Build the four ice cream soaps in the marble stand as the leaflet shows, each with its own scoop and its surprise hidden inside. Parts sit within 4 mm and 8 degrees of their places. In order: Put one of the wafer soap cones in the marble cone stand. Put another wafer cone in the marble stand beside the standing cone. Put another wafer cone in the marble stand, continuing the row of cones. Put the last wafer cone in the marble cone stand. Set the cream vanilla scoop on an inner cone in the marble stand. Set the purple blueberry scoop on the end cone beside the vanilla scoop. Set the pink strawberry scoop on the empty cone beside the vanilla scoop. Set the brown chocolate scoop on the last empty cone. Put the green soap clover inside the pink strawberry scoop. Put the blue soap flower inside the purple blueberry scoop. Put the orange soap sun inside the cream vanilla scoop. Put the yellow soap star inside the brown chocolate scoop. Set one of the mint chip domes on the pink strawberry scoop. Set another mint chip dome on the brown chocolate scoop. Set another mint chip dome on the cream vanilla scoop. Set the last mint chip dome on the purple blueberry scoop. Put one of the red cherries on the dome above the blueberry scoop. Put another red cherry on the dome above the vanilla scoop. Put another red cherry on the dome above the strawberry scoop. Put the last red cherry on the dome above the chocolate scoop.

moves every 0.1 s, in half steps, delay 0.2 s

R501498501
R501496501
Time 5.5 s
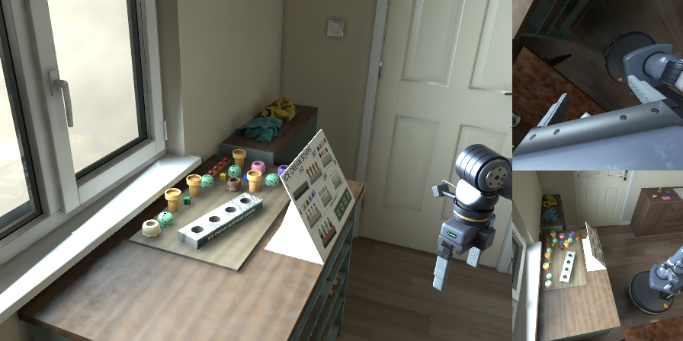C526 R599650445500600500578500563110e677618466

R501490501e500490500
R501482501e501480501
R501472501e501472501
R501464501e501464501
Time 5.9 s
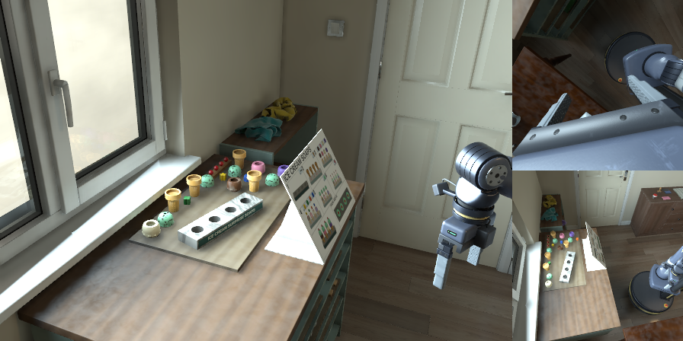C526 R599648445500600500578500563110e677617466

R501456501e500458500
R501450501e499458499
R501446501e496460499
R503452503e499460499
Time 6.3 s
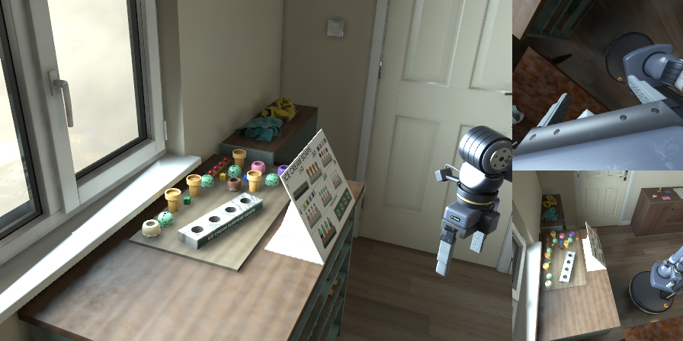C526 R599640445500600500578500563110e677610466

R503460503e501460501
R501460501e500460500
R503460500e500460500
R503460500e500460500
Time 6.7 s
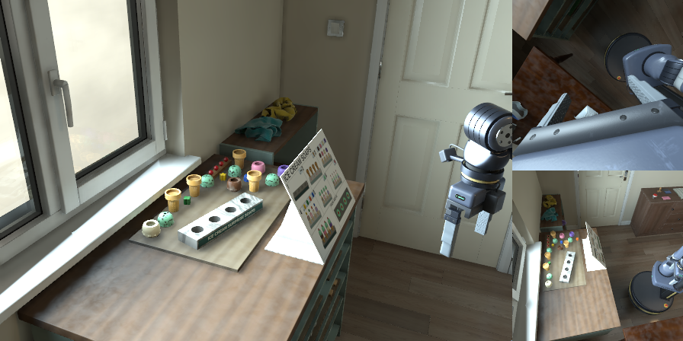C526 R599629445500600500578500563110e676601466

R501462501e501460501
R501458501e500458500
R503460503e501458501
R503458503e500458500
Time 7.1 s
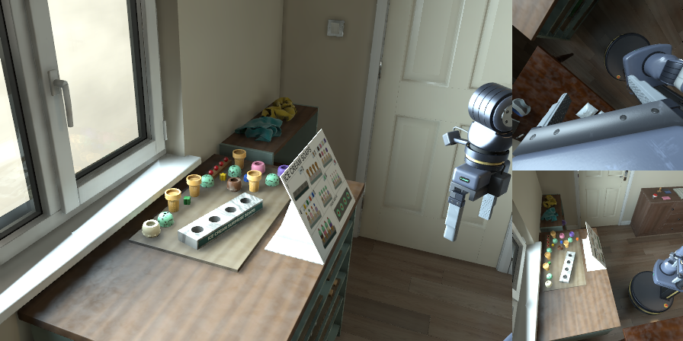C526 R599621445500600500578500563110e676592466

R501456501e500460500
R501456501e500458500
R501458501e500458500
R503456503e500458500
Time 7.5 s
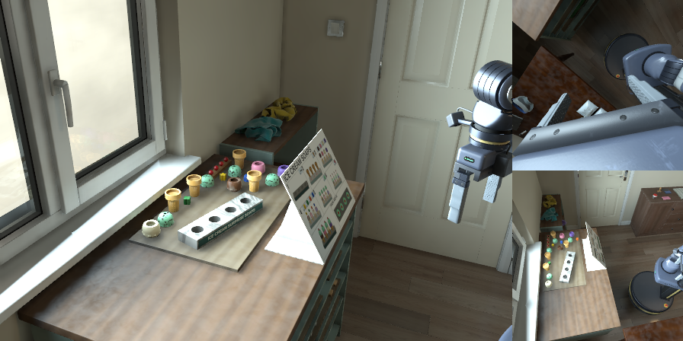C526 R599611445500600500578500563110e676583466

R503460503e501460501
R501460501e501460501
R501458501e500460500
R501460501e500460500
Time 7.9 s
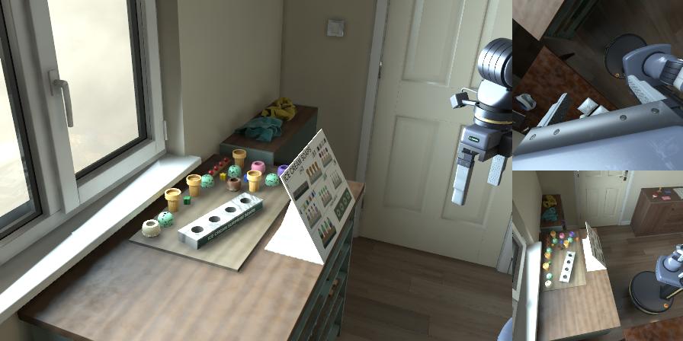C526 R599602445500600500578500563110e676573466

R501460501e500460500
R501460501e500460500
R503460503e501460501
R503460503e501460501
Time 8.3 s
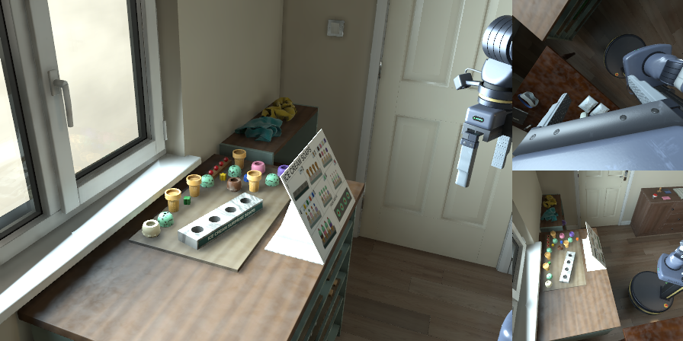C526 R598593445500600500578500563110e676564466

R503462503e501458501
R501468501e504458501
R501476501e504466501
R501484501e503482500
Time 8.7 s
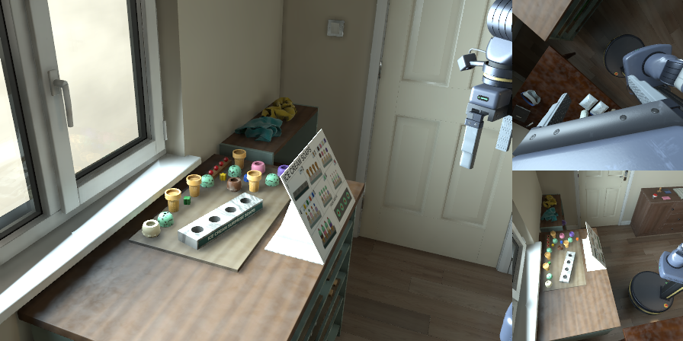C526 R599585445500600500578500563110e677555466

hold
hold
hold
hold
R497508527501498501500
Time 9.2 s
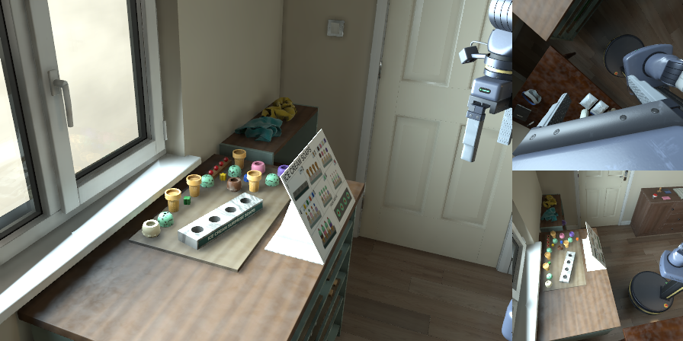C526 R598583445500600500578500563110e677551466

R490522553501496501500
R487532577501494501500
R484538590503492503500
R486542597504490504500
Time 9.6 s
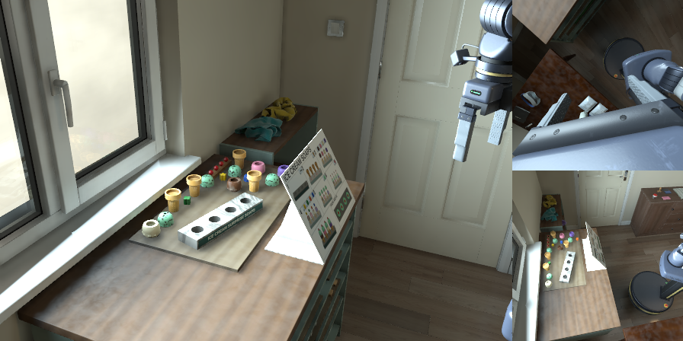C526 R597586453500600501577500564110e678551467

R489542600504490504500
R492540600504492504500
R492540600504492504500
R496540601504492504500
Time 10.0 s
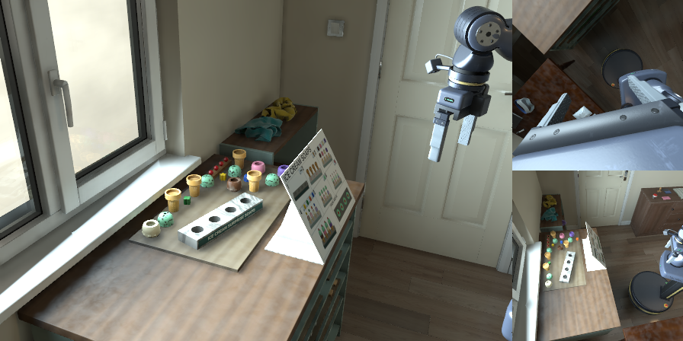C526 R594596474497600503572500570110e680550469

R499540601503492503500
R500538599503492503500
R502540600504492504500
R504540600504492504500
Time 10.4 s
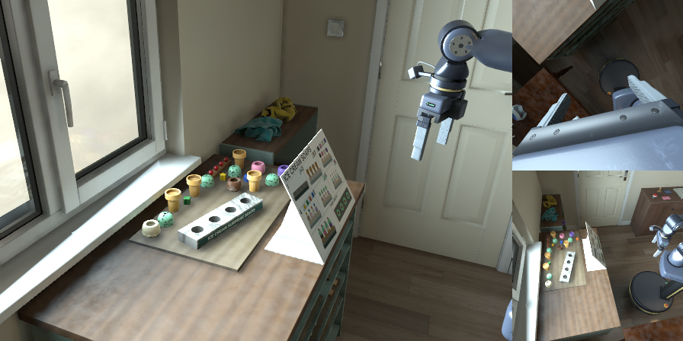C526 R593605496495600504568500574110e679551471

R507538600504492504500
R510538600503492503500
R514540601503492503500
R516538600504492504500
